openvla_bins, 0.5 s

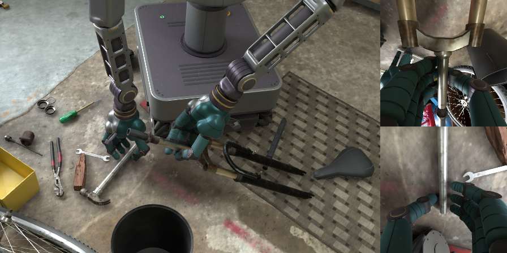R -252 103 1688, -7 66 74, -87 -40 28, 36, tips 0 -34 232, 37 31 234, 0 31 234, -37 31 234. L -33 85 1384, -53 68 51, 20 68 -70, 0, tips 0 12 231, 37 -5 233, 0 -11 235, -37 -4 234. Camera 1402, 7 -64 -76

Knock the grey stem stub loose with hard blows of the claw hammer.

128 129 129 128 128 128 46 128 128 128 128 128 128 128 128 128 128 128 128 127 130 131 128 129 128 0 128 128 128 128 128 128 128 128 128 128 128 128
